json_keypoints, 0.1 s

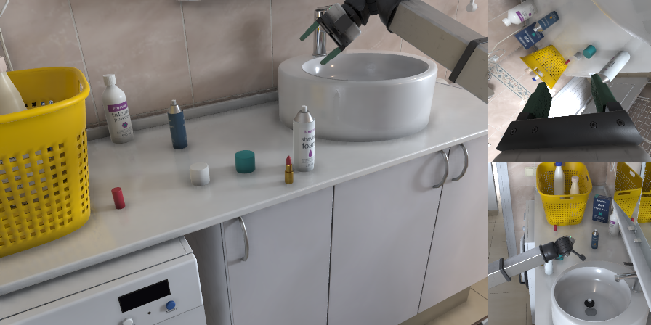R 773 190 261, 18 78 -60, -46 -48 -75, 68. Camera -31 768 441, 82 -37 -45, -44 -90 -6
{"arm": {"points": [750.7, 97.1, 333.7, 792.7, 211.2, 294.3, 752.4, 169.3, 228.3]}}

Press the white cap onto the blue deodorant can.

{"arm": {"points": [741.0, 145.9, 332.5, 774.6, 259.3, 284.2, 744.3, 206.9, 220.3]}}
